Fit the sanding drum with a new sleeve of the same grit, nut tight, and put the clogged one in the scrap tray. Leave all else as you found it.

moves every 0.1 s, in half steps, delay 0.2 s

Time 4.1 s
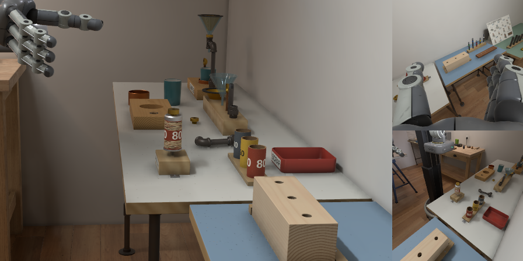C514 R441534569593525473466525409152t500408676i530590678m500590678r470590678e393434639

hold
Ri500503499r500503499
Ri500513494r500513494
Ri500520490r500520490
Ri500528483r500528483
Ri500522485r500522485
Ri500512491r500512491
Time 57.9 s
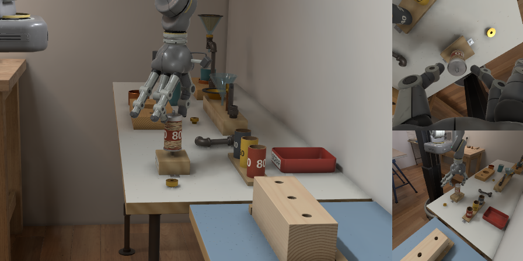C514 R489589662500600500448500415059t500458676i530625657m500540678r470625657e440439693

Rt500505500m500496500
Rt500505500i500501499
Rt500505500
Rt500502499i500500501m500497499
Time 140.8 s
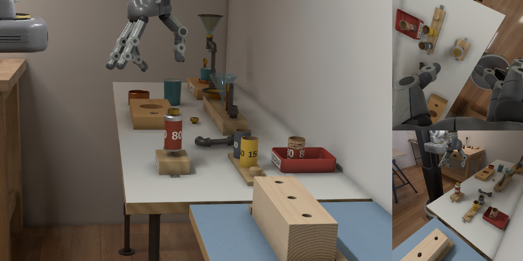C514 R480555665525597493415518451079t500448676i530622659m500550678r470625657e403418705

done
